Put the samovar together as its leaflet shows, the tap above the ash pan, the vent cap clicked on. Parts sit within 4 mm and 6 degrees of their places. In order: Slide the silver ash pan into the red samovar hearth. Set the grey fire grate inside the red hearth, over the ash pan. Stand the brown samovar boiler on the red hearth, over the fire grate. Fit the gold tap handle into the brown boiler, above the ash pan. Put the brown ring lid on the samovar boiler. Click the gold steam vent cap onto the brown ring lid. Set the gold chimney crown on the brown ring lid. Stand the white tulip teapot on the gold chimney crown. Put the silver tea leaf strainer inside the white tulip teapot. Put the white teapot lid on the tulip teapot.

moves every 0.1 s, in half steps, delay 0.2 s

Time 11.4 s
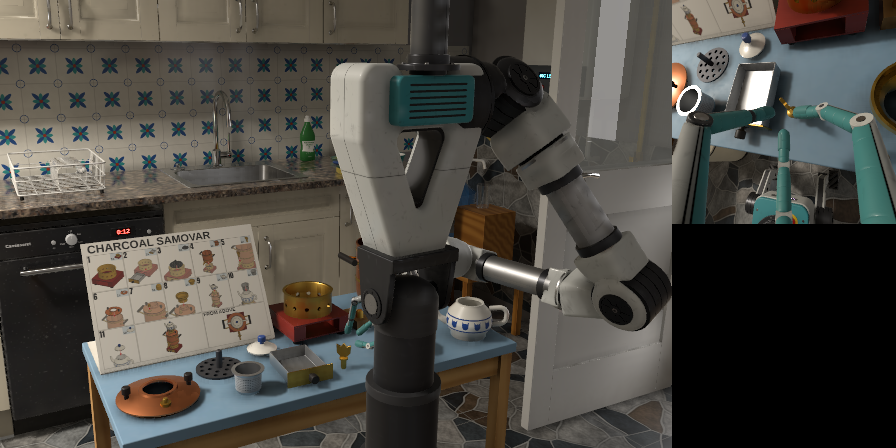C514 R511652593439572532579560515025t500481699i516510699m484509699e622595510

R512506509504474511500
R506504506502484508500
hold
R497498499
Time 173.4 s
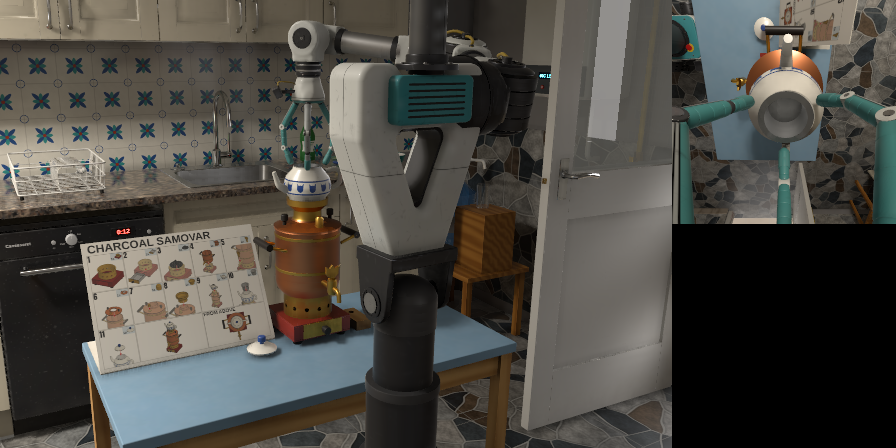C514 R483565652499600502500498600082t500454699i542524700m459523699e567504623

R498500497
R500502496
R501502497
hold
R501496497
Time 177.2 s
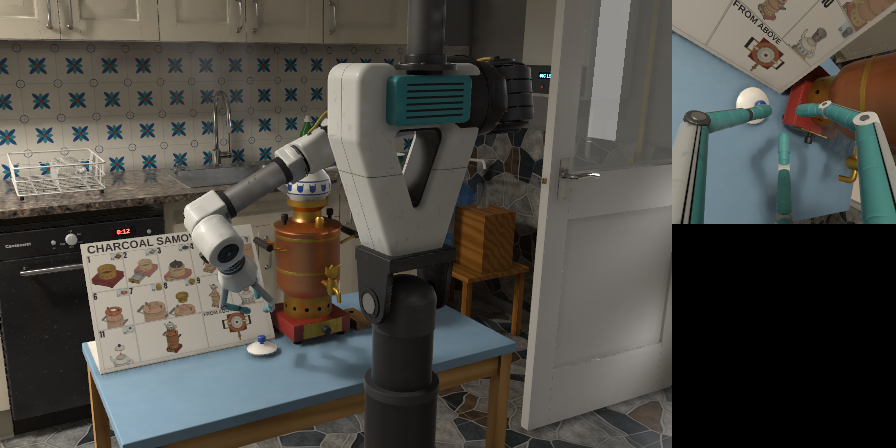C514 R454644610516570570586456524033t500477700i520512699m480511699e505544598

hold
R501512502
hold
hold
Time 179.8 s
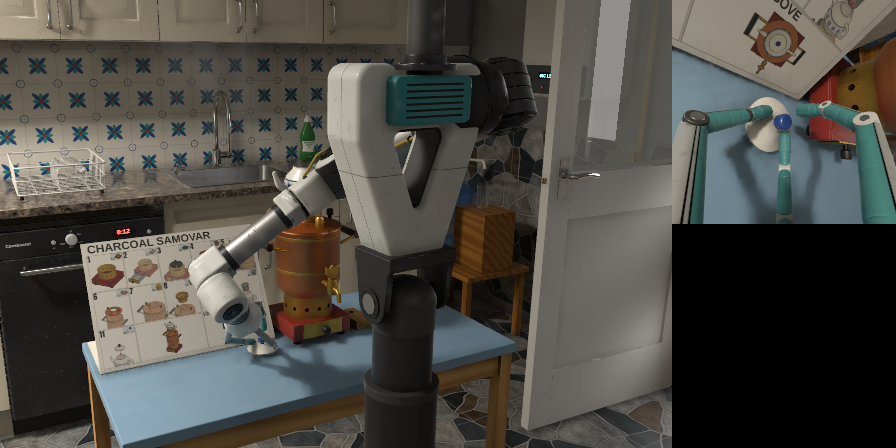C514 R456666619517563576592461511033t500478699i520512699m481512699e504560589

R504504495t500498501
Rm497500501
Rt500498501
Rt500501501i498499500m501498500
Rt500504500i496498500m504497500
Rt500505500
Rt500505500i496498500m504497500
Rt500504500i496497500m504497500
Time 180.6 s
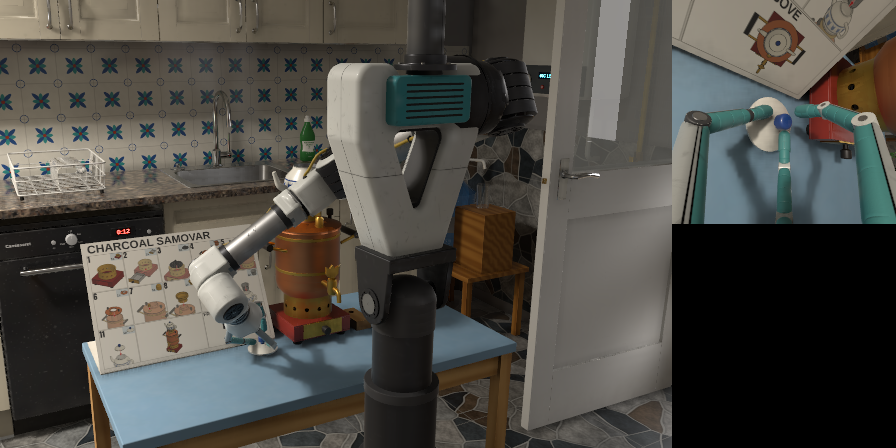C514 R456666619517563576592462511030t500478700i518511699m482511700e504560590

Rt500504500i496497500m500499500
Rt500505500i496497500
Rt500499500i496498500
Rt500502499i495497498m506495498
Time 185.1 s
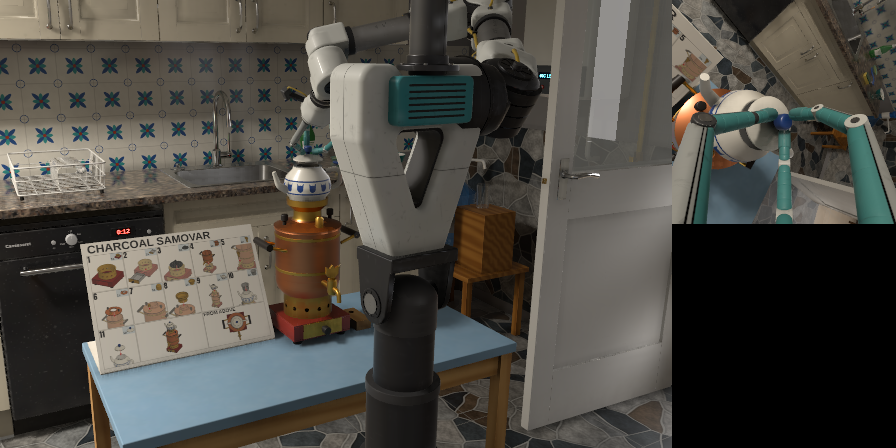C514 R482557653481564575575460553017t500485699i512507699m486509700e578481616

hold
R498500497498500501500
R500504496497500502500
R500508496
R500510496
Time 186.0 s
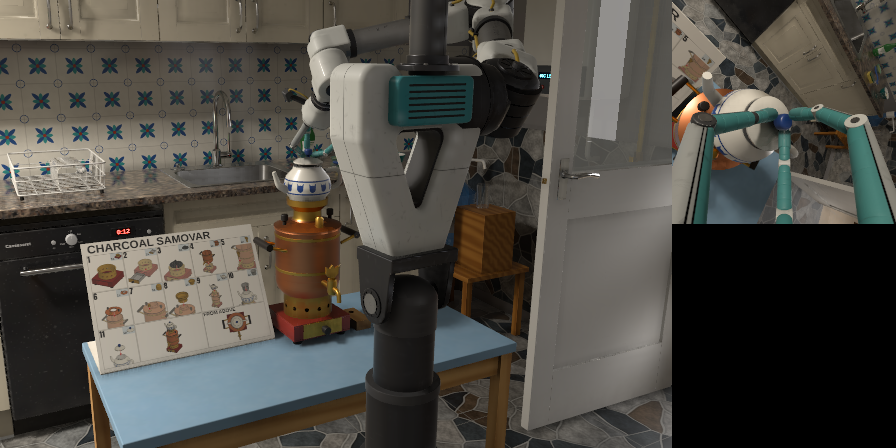C514 R483559653480565574576462553017t500485699i512507699m486509700e579482616

R500506496
hold
R500502496498500501500
R498498497500500500500
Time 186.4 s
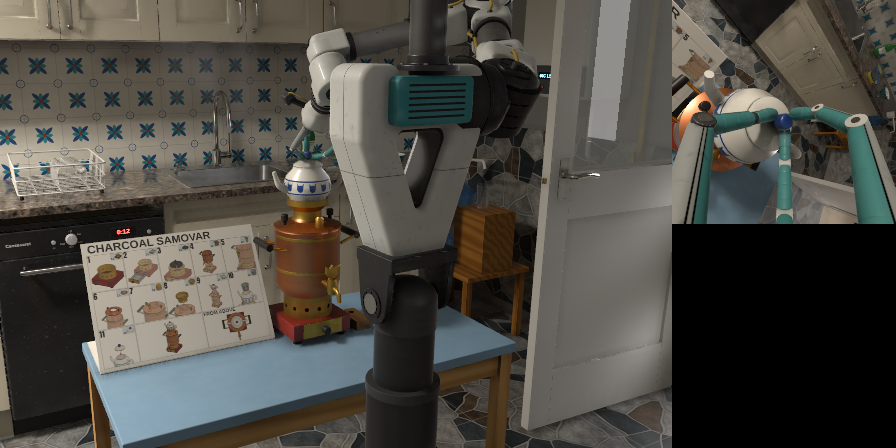C514 R482561653480564574576462553017t500485699i512507699m487509699e578483616

hold
hold
hold
R501498497
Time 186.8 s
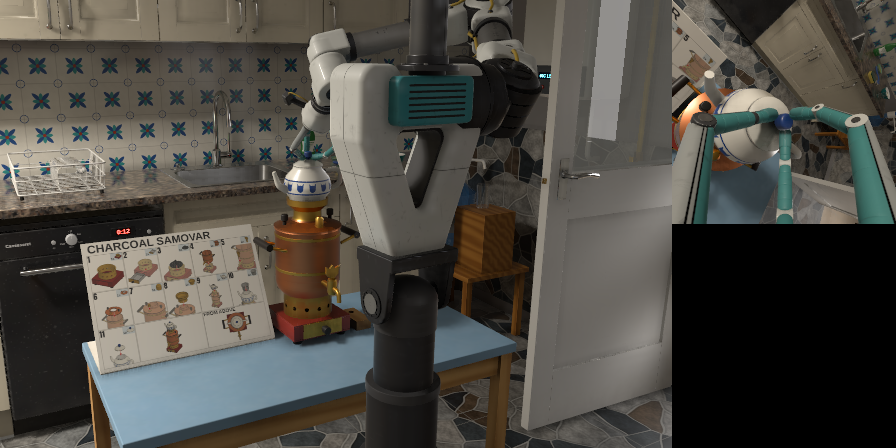C514 R482561653480564574576463553017t500485698i512507699m487509699e578483616

hold
Rt500504499i495497498m506495498
Rt500501500i499499500m501499500
Rt500499500i501500500m499501500
Rt500499500i501501500m499501500
Rt500498500i502501500m498501500
Rt500497500i502502500m498501500
Rt500495500i503502500m496502500
Rt500495500m496502500
Rt500495500m496502500
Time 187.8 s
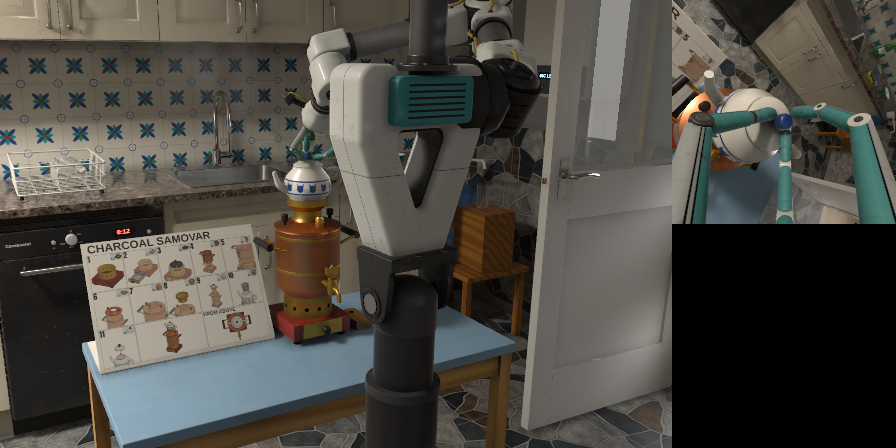C514 R482561653480564574576463553023t500483698i515509699m485511700e578483616

hold
R500492488t500496501
R505474474m498500500
R509456457m499499500
R512438443t500501500i502501500m500499500
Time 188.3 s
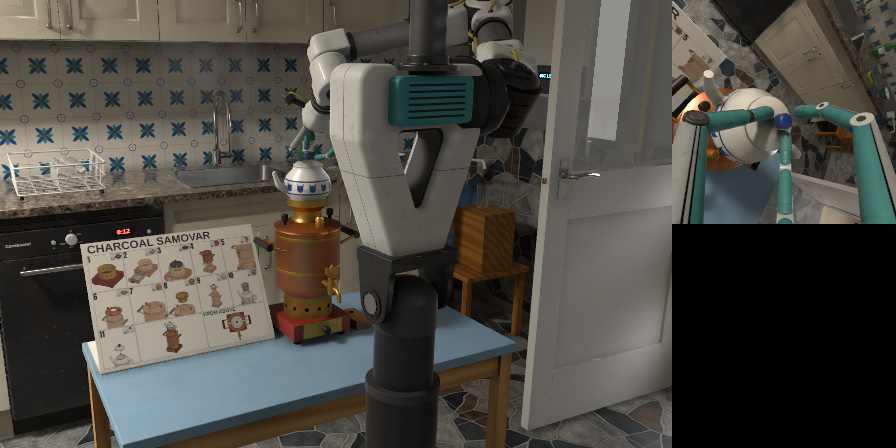C514 R483560653480564574576463553029t500479698i517510699m481513699e579483616

R515432435m501499500
R516430434m501499500
R516430434t500500501
R516432437m500499500e520464479
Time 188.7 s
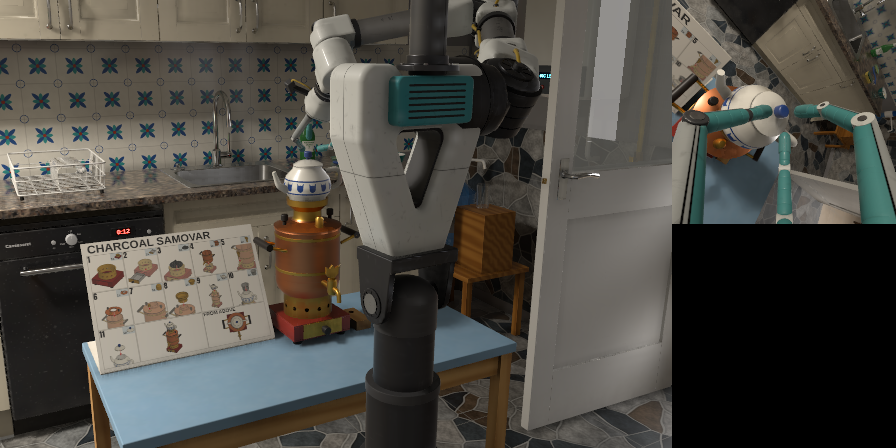C514 R485552645480564574576463553032t500478699i518511699m480512699e581478614

R514442445e515468479
R506462464e513478487
R503482482
hold
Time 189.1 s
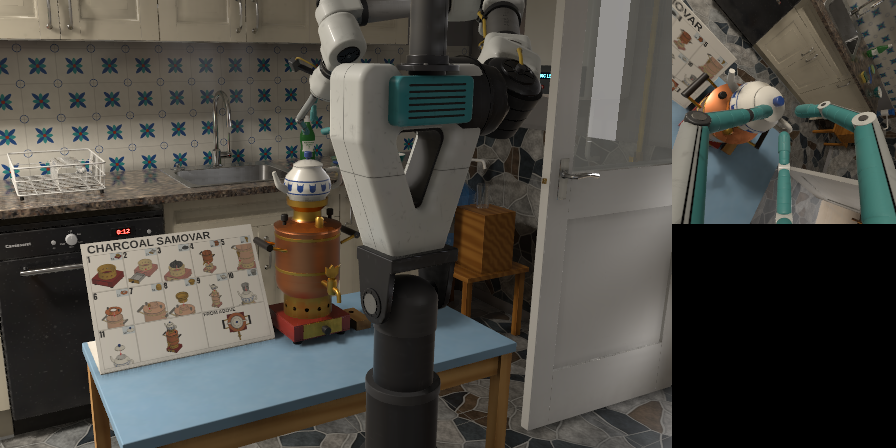C514 R488541635479564574576463553031t500478700i519511699m481511699e583472611

R499498498
hold
hold
hold
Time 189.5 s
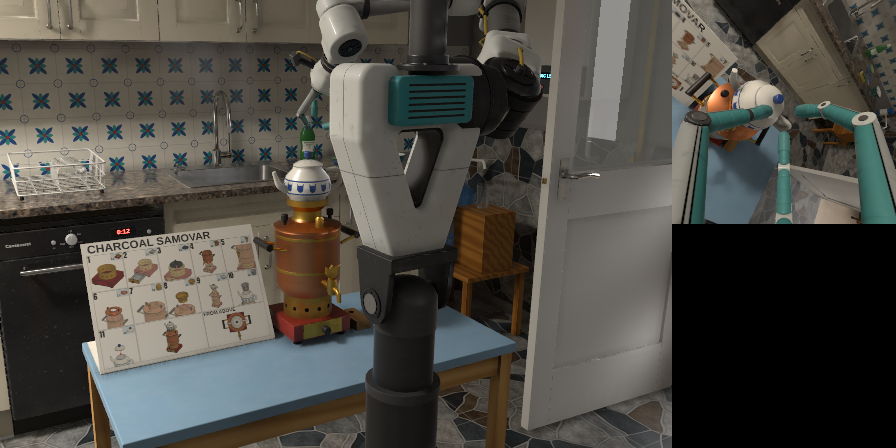C514 R488539633480564574576463553031t500478700i519511699m481511699e583471610

hold
hold
hold
hold
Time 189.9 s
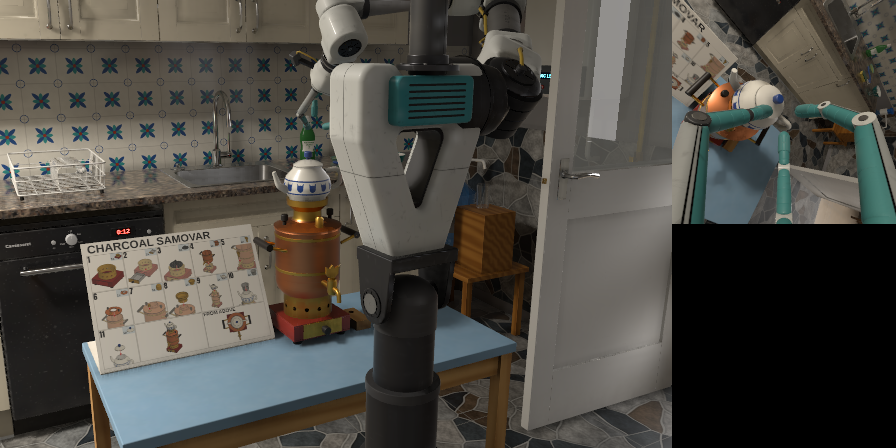C514 R488539633480564574576463553031t500478700i519511699m481511699e583470610

hold
hold
hold
hold
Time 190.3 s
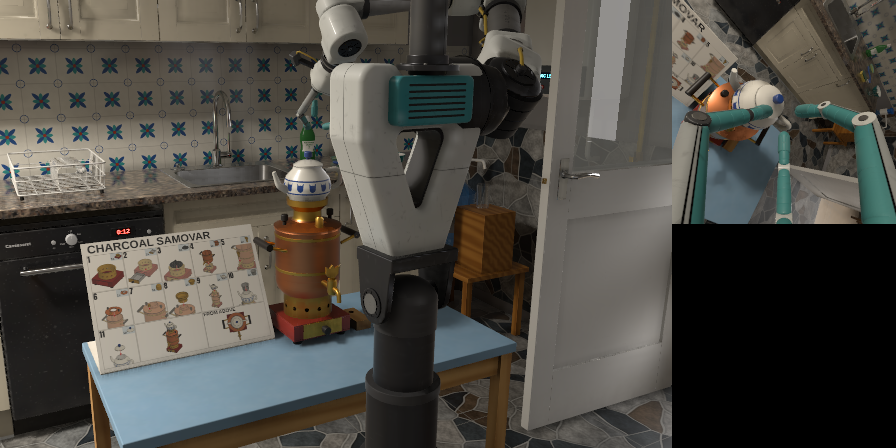C514 R488539633480564574576463553031t500478700i519511699m481511699e583470610

done
